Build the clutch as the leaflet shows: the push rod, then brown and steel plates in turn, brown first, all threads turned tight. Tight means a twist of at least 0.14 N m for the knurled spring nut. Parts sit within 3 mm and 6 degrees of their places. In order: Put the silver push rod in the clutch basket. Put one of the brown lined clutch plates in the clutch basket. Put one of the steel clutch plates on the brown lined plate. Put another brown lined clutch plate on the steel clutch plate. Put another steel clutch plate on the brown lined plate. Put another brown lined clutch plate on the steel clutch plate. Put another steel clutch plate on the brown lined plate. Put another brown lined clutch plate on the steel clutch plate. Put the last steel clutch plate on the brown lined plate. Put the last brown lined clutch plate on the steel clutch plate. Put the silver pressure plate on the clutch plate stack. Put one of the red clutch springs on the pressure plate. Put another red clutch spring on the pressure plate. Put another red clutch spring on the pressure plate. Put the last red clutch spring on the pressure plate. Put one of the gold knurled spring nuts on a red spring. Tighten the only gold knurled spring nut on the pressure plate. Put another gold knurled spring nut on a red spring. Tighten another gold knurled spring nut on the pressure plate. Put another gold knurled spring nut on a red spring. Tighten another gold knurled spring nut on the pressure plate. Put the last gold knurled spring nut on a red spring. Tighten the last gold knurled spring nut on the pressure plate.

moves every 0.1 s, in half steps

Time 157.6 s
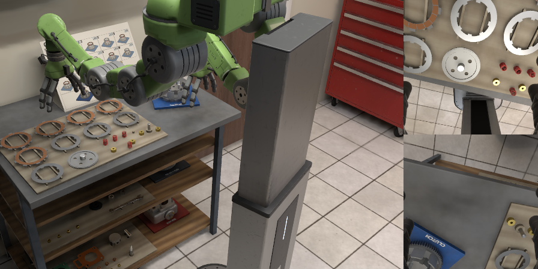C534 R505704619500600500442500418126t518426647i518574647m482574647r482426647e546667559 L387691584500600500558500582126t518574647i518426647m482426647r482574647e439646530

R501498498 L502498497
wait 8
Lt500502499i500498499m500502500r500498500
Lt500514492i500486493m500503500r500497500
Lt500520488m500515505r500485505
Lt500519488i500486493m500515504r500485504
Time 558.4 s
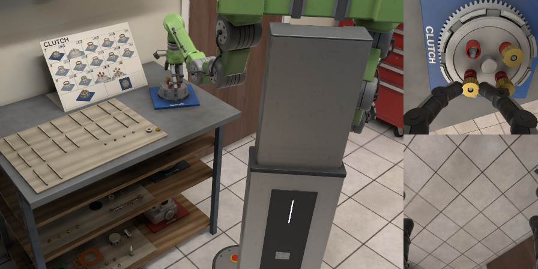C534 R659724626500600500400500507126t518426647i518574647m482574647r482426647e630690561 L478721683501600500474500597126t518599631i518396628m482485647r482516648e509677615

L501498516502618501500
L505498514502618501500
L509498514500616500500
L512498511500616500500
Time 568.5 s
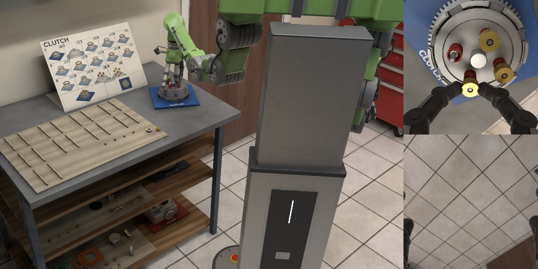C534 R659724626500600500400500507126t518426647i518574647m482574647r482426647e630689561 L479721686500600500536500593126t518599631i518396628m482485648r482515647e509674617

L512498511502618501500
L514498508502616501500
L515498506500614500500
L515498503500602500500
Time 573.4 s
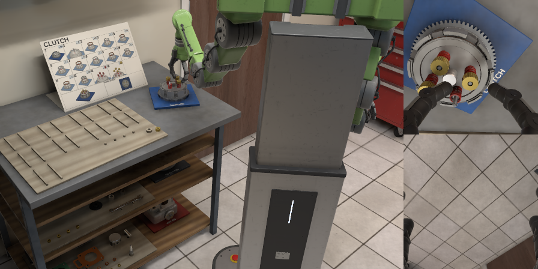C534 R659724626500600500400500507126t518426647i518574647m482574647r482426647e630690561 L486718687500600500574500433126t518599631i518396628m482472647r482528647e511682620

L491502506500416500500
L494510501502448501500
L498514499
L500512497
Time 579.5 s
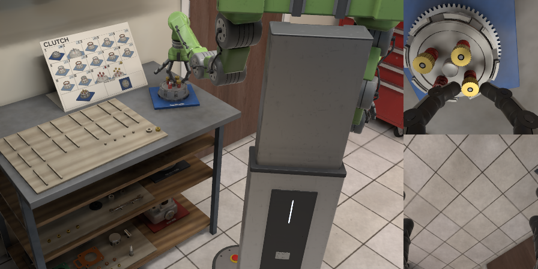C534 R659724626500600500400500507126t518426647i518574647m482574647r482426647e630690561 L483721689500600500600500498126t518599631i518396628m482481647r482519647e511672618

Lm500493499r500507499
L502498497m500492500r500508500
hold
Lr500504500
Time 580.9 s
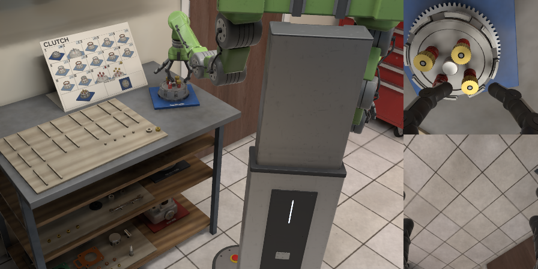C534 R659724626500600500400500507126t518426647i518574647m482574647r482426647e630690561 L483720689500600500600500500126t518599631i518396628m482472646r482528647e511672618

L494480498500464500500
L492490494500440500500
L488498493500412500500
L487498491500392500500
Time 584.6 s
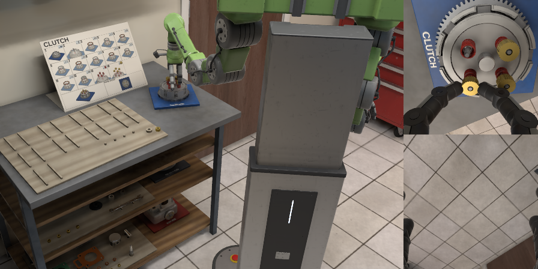C534 R659724626500600500400500507126t518426647i518574647m482574647r482426647e630690561 L479721684501600500497500600126t518599631i518396628m482485648r482515647e509678616

L501496513502600501500
L506498512500598500500
L509498509502588501500
L508498506502572501500
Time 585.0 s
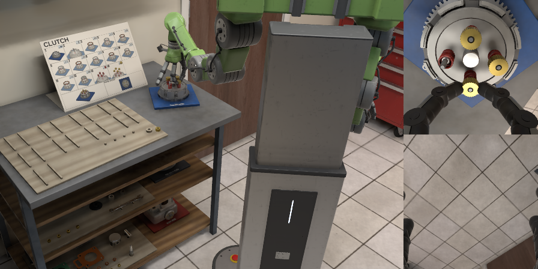C534 R659724626500600500400500507126t518426647i518574647m482574647r482426647e630690561 L479721687500600500554500584126t518599631i518396628m482485647r482515647e509675618

L506498502500544500500
hold
hold
hold
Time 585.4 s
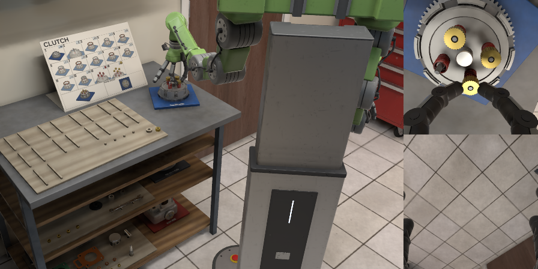C534 R659724626500600500400500507126t518426647i518574647m482574647r482426647e630690561 L480721687500600500575500567126t518599631i518396628m482485647r482515647e509674618

Lm500493500r500507500
Lm500494499r500506499
hold
Lm500493499r500507499
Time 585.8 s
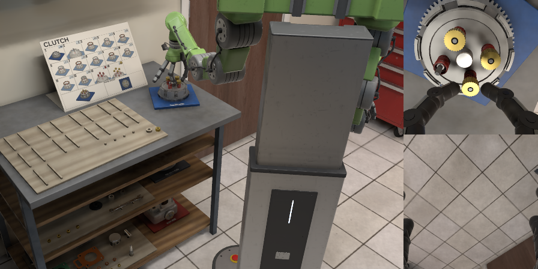C534 R659724626500600500400500507126t518426647i518574647m482574647r482426647e630690561 L480721688500600500575500567126t518599631i518396628m482480647r482520647e509674618

Lm500492500r500508500
hold
hold
hold
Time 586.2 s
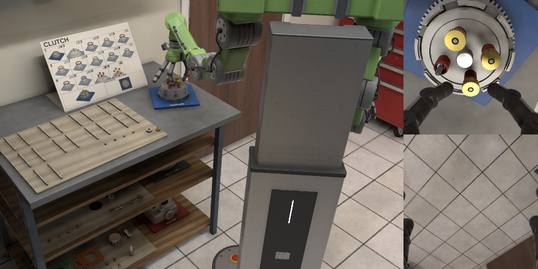C534 R659724626500600500400500507126t518426647i518574647m482574647r482426647e630690561 L480721688500600500574500567126t518599631i518396628m482473647r482528647e509674618

hold
L499482494
L496468485
L491472459
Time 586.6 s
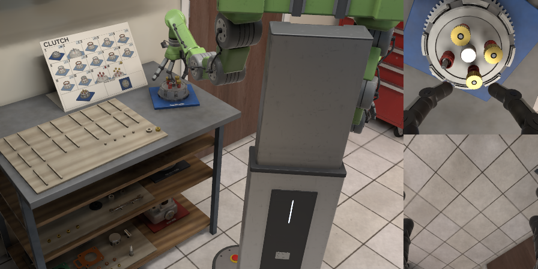C534 R659725626500600500400500507126t518426647i518574647m482574647r482426647e630690561 L479717686500600500574500567126t518599631i518396628m482472647r482528647e509673617

L483486431
L475498408500496500500
L470502399500488500500
Re500502503 L469506396498478499500e509508427
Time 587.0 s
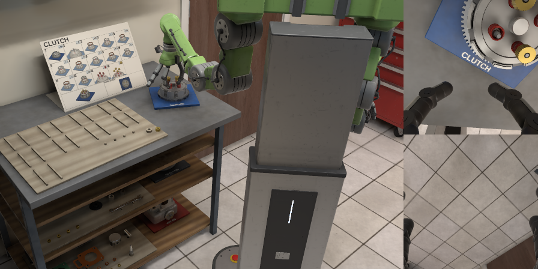C534 R659724626500600500400500507126t518426647i518574647m482574647r482426647e630690561 L474717668500600501571499571126t518599631i518396628m482472647r482528647e510677605

L469510396498468499500
L469516396497462500500
L469522396497460500500
L471522397497460500500
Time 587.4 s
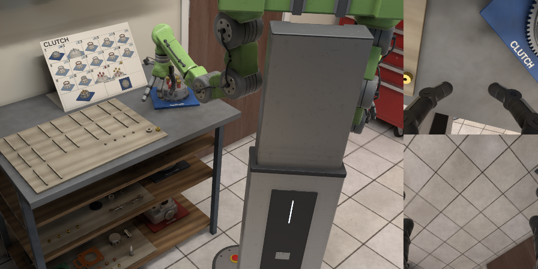C534 R659725626500600500400500507126t518426647i518574647m482574647r482426647e630690561 L467720647500600501550499587126t518599631i518396628m482472647r482528647e513680590

L474524397498462499500
L476526401498470499500
L477526406498480499500
L482524420
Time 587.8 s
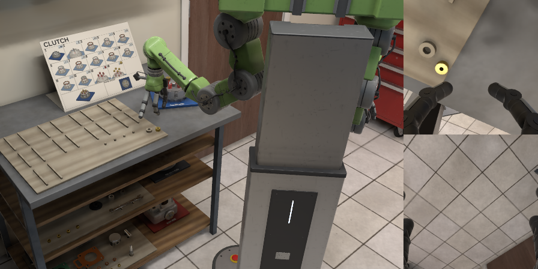C534 R659724626500600500400500507126t518426647i518574647m482574647r482426647e630690561 L462725627500600501533499594126t518599631i518396628m482472647r482528647e517684580

L487520433
L490518453
L495516469
L499510484
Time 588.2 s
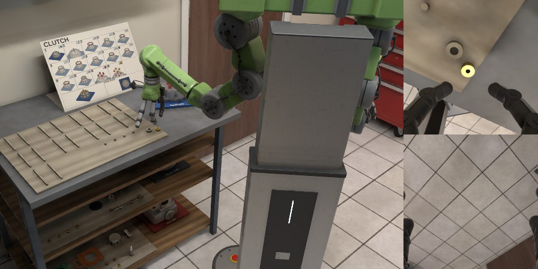C534 R659724626500600500400500507126t518426647i518574647m482574647r482426647e630690561 L460729619500600501533499594126t518599631i518396628m482472647r482528647e520686575

hold
hold
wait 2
Lt500490509m500503500r500497500
Lt500498502
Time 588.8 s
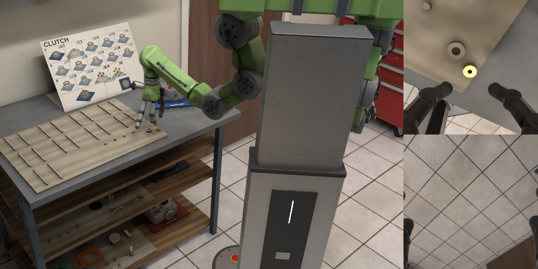C534 R659724626500600500400500507126t518426647i518574647m482574647r482426647e630690561 L460729619500600500533500594126t518597632i518396628m482473647r482528647e520686575

Lt500501499r500497500
Lt500507494
Lt500503498
hold
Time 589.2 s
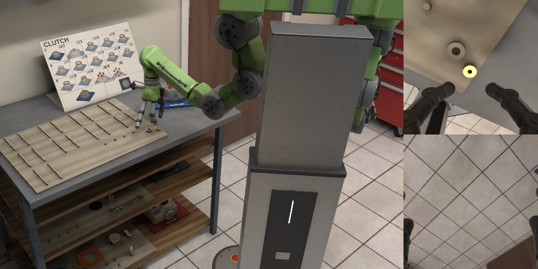C534 R659724626500600500400500507126t518426647i518574647m482574647r482426647e630690561 L460729619500600500533500594126t518599631i518396628m482475647r482525646e520686575

Lt500500501
Lt500501499
Lt500502498
Lt500503498
Lt500501499
Lt500501499
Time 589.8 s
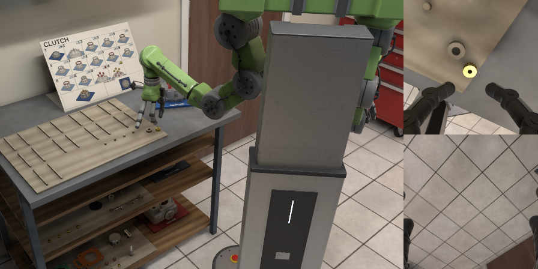C534 R659724626500600500400500507126t518426647i518574647m482574647r482426647e630690561 L460729619500600500533500594126t518602630i518396628m482475647r482525646e520686575

L500502497
L500512497t500500499
L501524498499500502500
L501532498t500499501
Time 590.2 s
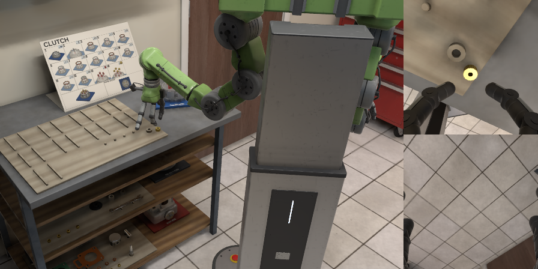C534 R659724626500600500400500507126t518426647i518574647m482574647r482426647e630690561 L460732619500600500533500594126t518601629i518396628m482475647r482525646e521687575

L501530498t500497502
L501526498
L501520498t500499500
L501518498t500499500
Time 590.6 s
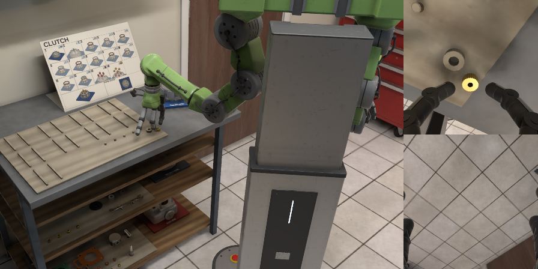C534 R659724626500600500400500507126t518426647i518574647m482574647r482426647e630690561 L460738619500600500533501594126t518598631i518396628m482475647r482525646e521690574

L500514497
L501510498
L501502498
Lt500501500
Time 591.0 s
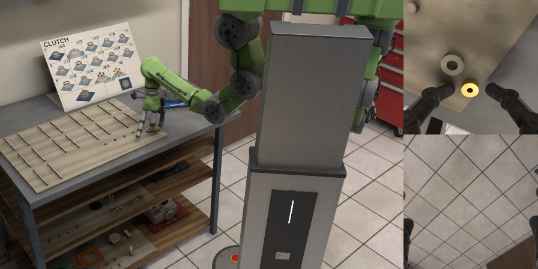C534 R659724626500600500400500507126t518426647i518574647m482574647r482426647e630690561 L460740619500600500533500594126t518598631i518396628m482475647r482525646e522690574

hold
Lm500508500r500492500
Lt500499501m500507501r500493501
Lt500499501m500507501r500493501
Lm500507500r500493500
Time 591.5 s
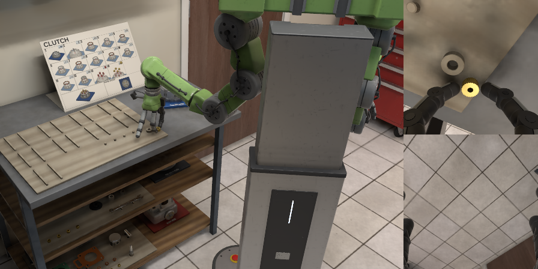C534 R659724626500600500400500507126t518426647i518574647m482574647r482426647e630690561 L460740619500600500533500594126t518598632i518396628m482481647r482519647e522690574

Lm500507499r500491499
Lm500505499r500490498
Lm500504499
Lm500505499
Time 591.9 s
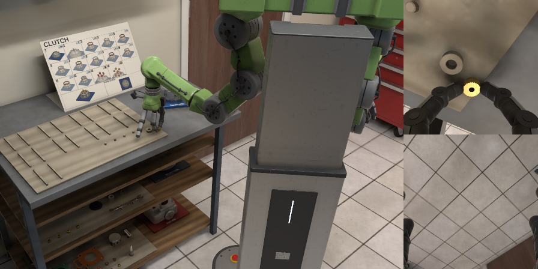C534 R659725626500600500400500507126t518426647i518574647m482574647r482426647e630690561 L460739619500600500533500594126t518598632i518396628m482485647r482518648e522690574

Lm500507498
Lm500508498
Lm500509497
Lm500509496
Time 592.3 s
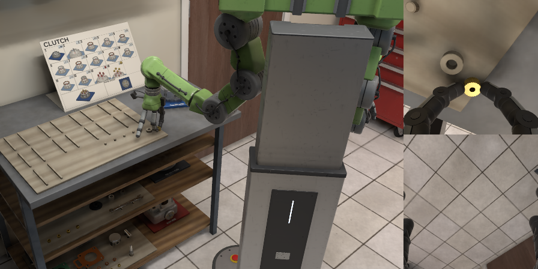C534 R659725626500600500400500507126t518426647i518574647m482574647r482426647e630690561 L460739619500600500533500594126t518598632i518396628m482487647r482518648e522690574

Lm500508496
hold
Lm500506497
hold
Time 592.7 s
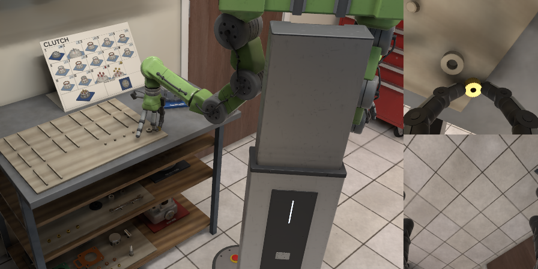C534 R659725626500600500400500507126t518426647i518574647m482574647r482426647e630690561 L460740619500600500533500594126t518598632i518396628m482487646r482519649e522690574

Lm500505498
hold
Lm500505499
hold
hold
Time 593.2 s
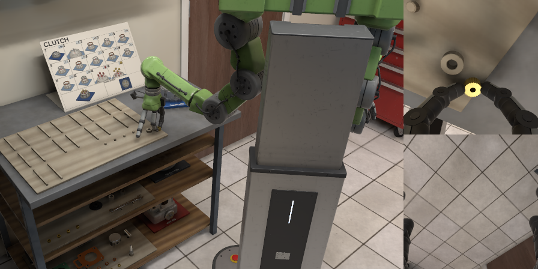C534 R659725626500600500400500507126t518426647i518574647m482574647r482426647e630690561 L460740619500600500533500594126t518598632i518396628m482487647r482519649e522690574

hold
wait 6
Lm500497500r500500499
Lm500493499r500509500
Lm500494499r500508500
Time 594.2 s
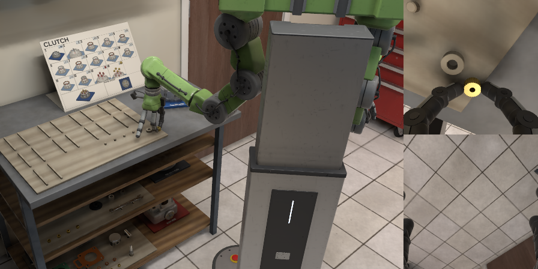C534 R659725626500600500400500507126t518426647i518574647m482574647r482426647e630690561 L460740619500600500533500594126t518598632i518396628m482486647r482519648e522690574

Lm500494499r500509501
Lm500491500r500505499
Lm500491501r500502499
hold
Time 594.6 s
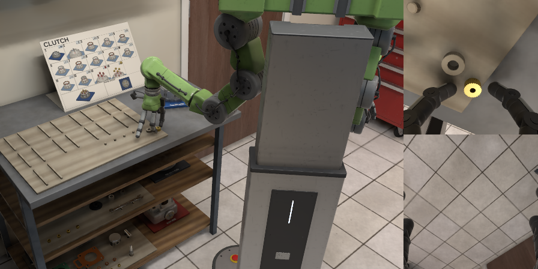C534 R659724626500600500400500507126t518426647i518574647m482574647r482426647e630690561 L460740619500600500533500594126t518598632i518396628m482476646r482528648e522690574

Lr500500499
Lm500499500
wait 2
Lt500490508m500503500r500497500
Lt500497503
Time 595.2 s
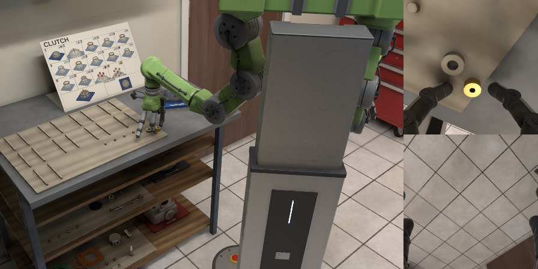C534 R659724626500600500400500507126t518426647i518574647m482574647r482426647e630690561 L460740619500600500533500594126t518593636i518396628m482473647r482527647e522690574

Lt500502498
Lt500508494
hold
Lt500502499
Lt500502499
Lt500502498
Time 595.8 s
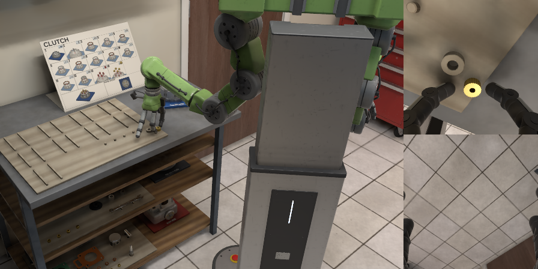C534 R659724626500600500400500507126t518426647i518574647m482574647r482426647e630690561 L460740619500600500533500594126t518600631i518396628m482475647r482525647e522690574

hold
hold
L502498501
hold
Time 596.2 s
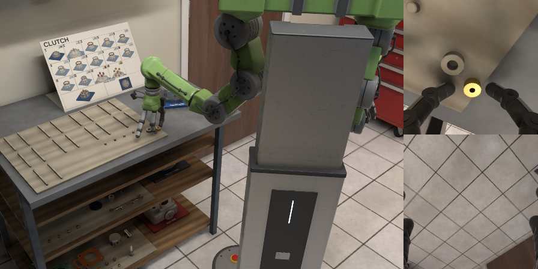C534 R659724626500600500400500507126t518426647i518574647m482574647r482426647e630690561 L460740619500600500533500594126t518602629i518396628m482475647r482525647e522690574

L502498501
hold
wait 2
Lm500507501r500492501
hold
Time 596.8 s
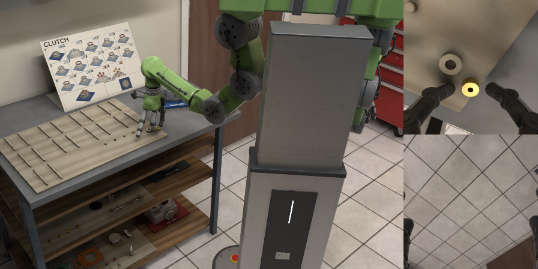C534 R659724626500600500400500507126t518426647i518574647m482574647r482426647e630690561 L460740619500600500533500594126t518602629i518396628m482476647r482524647e522690574

Lm500508501r500491500
Lm500508499r500493498
Lr500495499
Lm500506499r500492498
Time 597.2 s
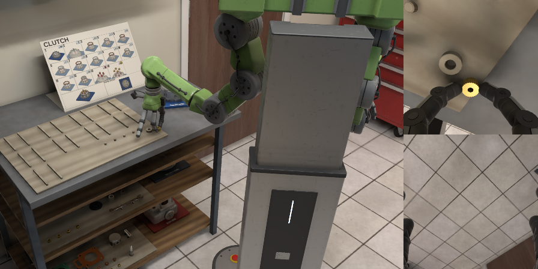C534 R659724626500600500400500507126t518426647i518574647m482574647r482426647e630690561 L461739619500600500533500594126t518602629i518396628m482484648r482517647e522690574

Lt500500501m500508498r500490498
Lm500511497r500488497
Lt500501500m500513495r500487495
Lt500501499
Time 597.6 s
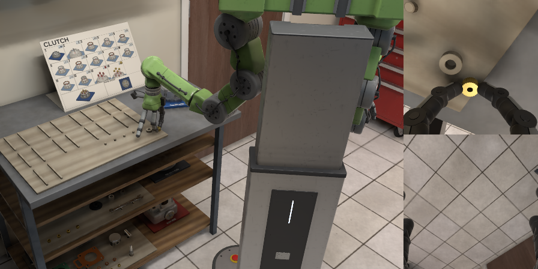C534 R659724626500600500400500507126t518426647i518574647m482574647r482426647e630690561 L460739619500600500533500594126t518602630i518396628m482484648r482515648e522690574

Lm500513495
Lr500487495
L501496498
L501482498
L500466500
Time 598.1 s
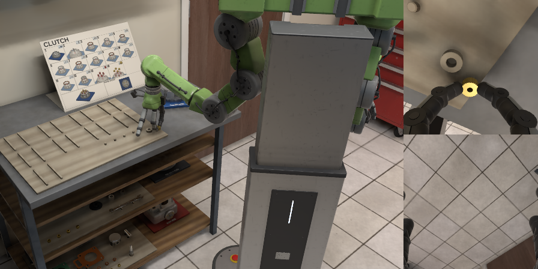C534 R659724626500600500400500507126t518426647i518574647m482574647r482426647e630690561 L460737619499600500533500594126t518603629i518396628m482485648r482515648e522690574

L500456500501494498500
L500456503501486498500
L501464516500466500500
L503474530500448500500
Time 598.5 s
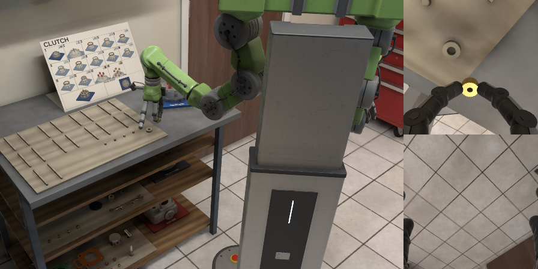C534 R659724626500600500400500507126t518426647i518574647m482574647r482426647e630690561 L461729621500600500517500599126t518603629i518396628m482485648r482515648e520687575

L505480538500432500500
L508482543500426500500
L509480546500424500500
L510482547501426498500
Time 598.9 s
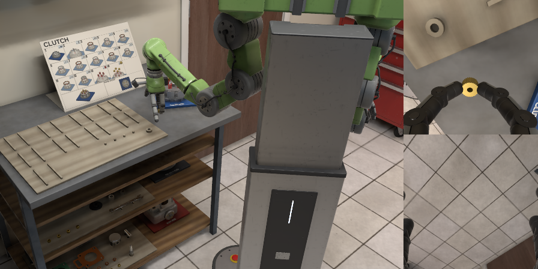C534 R659724626500600500400500507126t518426647i518574647m482574647r482426647e630690561 L462726629500600500472500596126t518603629i518396628m482485648r482515648e517687580

L512482548501424498500
L515482548501424498500
L516480546500424500500
L517480547500424500500
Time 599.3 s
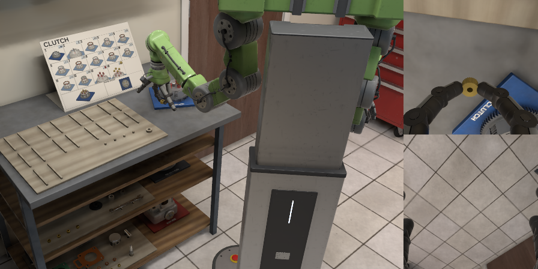C534 R659724626500600500400500507126t518426647i518574647m482574647r482426647e630690561 L465722641500600500422500562126t518603629i518396628m482485648r482515648e513687586

L518482550500424500500
L518482553503426500500
L520482554503424500500
L520482554500424500500
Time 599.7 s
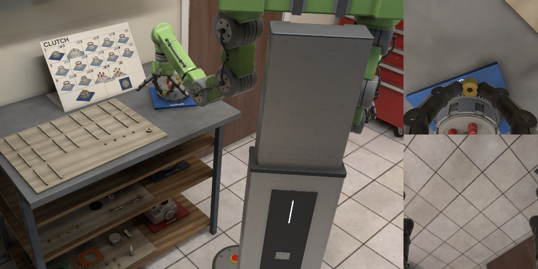C534 R659724626500600500400500507126t518426647i518574647m482574647r482426647e630690561 L469719652500600500401500513126t518603629i518396628m482485648r482515648e511685593

L520482557500424500500
L520482557500424500500
L521484560503424500500
L520486561503424500500
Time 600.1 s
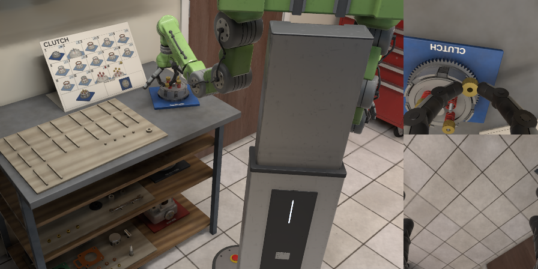C534 R659724626500600500400500507126t518426647i518574647m482574647r482426647e630690561 L473716665500600500408500460126t518603629i518396628m482485648r482515647e510682602

L517486562503426500500
L516488559501430498500
L514492552500438500500
L511496543502450501500
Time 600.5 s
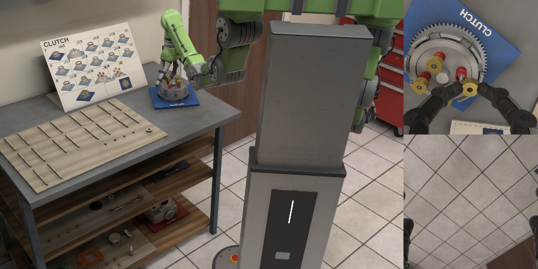C534 R659724626500600500400500507126t518426647i518574647m482574647r482426647e630690561 L476715677500600499437500422126t518603629i518396628m482485648r482515647e508680612

L508502526502468501500
L503506512503482500500
L503506502
hold
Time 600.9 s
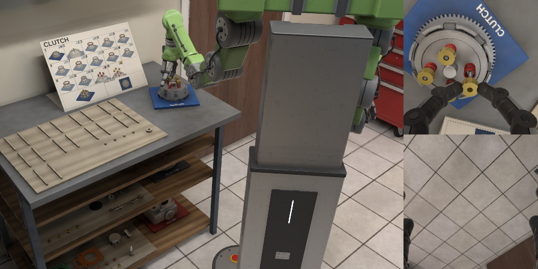C534 R659724626500600500400500507126t518426647i518574647m482574647r482426647e630690561 L477716680500600500446501416126t518603629i518396628m482485648r482515647e508680614

hold
hold
L501506498
L501516498
